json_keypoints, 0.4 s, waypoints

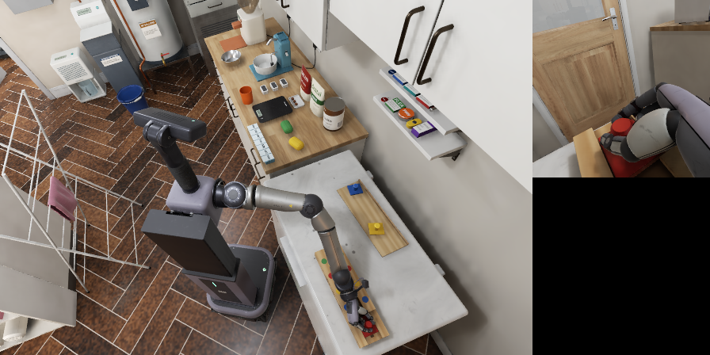R -260 -694 64, -30 -82 -48, -94 33 2, 8, tips 13 24 104, 13 50 104, 6 38 52, -8 36 47. Base. Camera -449 -487 1267, 54 20 -82, 18 -98 -12
{"arm": {"points": [-224.3, -595.0, 121.4, -247.2, -698.4, 63.4, -273.3, -689.2, 63.9], "thumb": [12.5, 23.7, 103.6], "index": [13.3, 49.8, 104.0], "middle": [5.6, 38.1, 52.3], "ring": [-8.1, 35.7, 47.0]}, "base": [0.0, 0.0, 0.000]}

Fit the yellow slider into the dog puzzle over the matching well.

{"arm": {"points": [-224.9, -588.1, 129.5, -238.4, -690.5, 65.3, -275.3, -678.8, 66.1], "thumb": [12.5, 16.8, 104.6], "index": [12.3, 59.8, 105.0], "middle": [5.6, 37.2, 60.2], "ring": [-8.1, 33.5, 55.1]}, "base": [0.0, 0.1, 0.000]}
